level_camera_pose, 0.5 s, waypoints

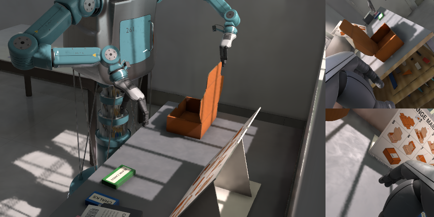R -68 635 1282, 0 100 0, 76 0 -65, 96, tips 15 -12 123, 21 102 126, 4 106 126. L 318 608 1841, 5 99 -11, 29 10 95, 18, tips 15 -24 124, 15 -69 125, 6 -44 74. Base. Camera 763, 2 42 91, 100 -5 0
R483659571500600500576500435096t500500500i500500500m500500500 L579652710505599489529510595018t500500500i500500500m500500500 B500500500

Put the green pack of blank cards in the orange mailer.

R483659571500600501576500435096i500504498 L579652710505599489529510595017t500499500i500500501m500500499 B506454516
